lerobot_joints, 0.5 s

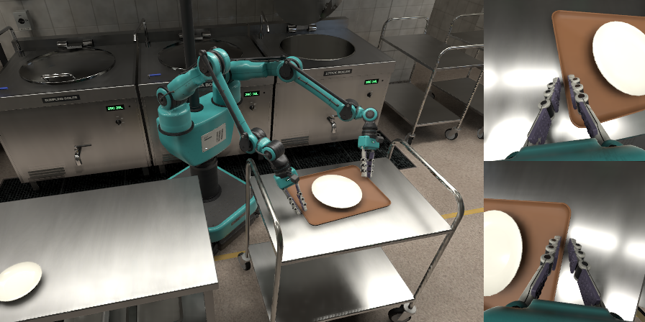R joints -1 52 143 1 56 35, 748 -167 717, 56 1 -83, -47 -82 -33, 17. L joints 13 77 114 37 76 -42, 850 207 717, 36 -52 -77, -47 -82 33, 17. Torso joints 27. Camera 1221 -1054 1699, -52 60 -61, 75 66 0
{"right_j1.pos": -0.7, "right_j2.pos": 51.6, "right_j3.pos": 143.2, "right_j4.pos": 0.6, "right_j5.pos": 55.8, "right_j6.pos": 35.3, "right_grip.pos": 15, "left_j1.pos": 12.6, "left_j2.pos": 77.0, "left_j3.pos": 114.5, "left_j4.pos": 37.3, "left_j5.pos": 75.9, "left_j6.pos": -41.5, "left_grip.pos": 15, "t1.pos": 26.7}

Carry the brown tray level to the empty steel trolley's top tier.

{"right_j1.pos": -0.8, "right_j2.pos": 46.8, "right_j3.pos": 142.0, "right_j4.pos": 0.1, "right_j5.pos": 56.3, "right_j6.pos": 35.5, "right_grip.pos": 15, "left_j1.pos": 13.6, "left_j2.pos": 72.3, "left_j3.pos": 115.0, "left_j4.pos": 37.5, "left_j5.pos": 76.6, "left_j6.pos": -42.3, "left_grip.pos": 15, "t1.pos": 26.7}
